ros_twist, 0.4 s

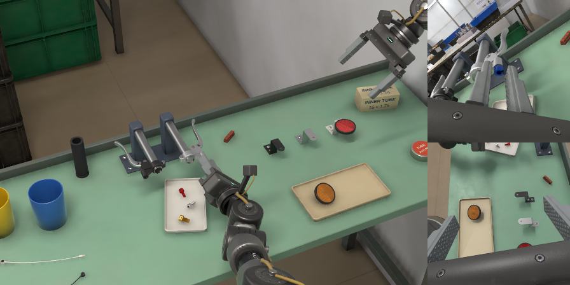R 410 -473 294, 56 48 -68, 75 -64 16, 110. L 699 -254 111, 70 -71 -5, -50 -43 -75, 19. Camera 252 867 1305, 26 -68 -68, -93 -36 0

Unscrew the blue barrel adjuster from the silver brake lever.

right_twist: {linear: {x: 0.000, y: 0.000, z: 0.000}, angular: {x: 0.00, y: 0.00, z: 0.00}}
right_gripper: {position: 0.110}
left_twist: {linear: {x: 0.000, y: 0.000, z: -0.001}, angular: {x: 0.01, y: -0.01, z: 0.00}}
left_gripper: {position: 0.000}
